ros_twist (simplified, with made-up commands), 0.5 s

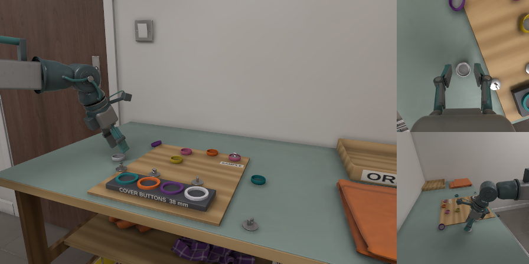R 294 625 47, 15 38 -91, 93 -36 0, 48. Camera 768 -1 320, -31 91 -28, 94 33 3

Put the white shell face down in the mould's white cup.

twist: {linear: {x: -0.001, y: 0.000, z: -0.035}, angular: {x: 0.00, y: 0.00, z: 0.00}}
gripper: {position: 0.048}
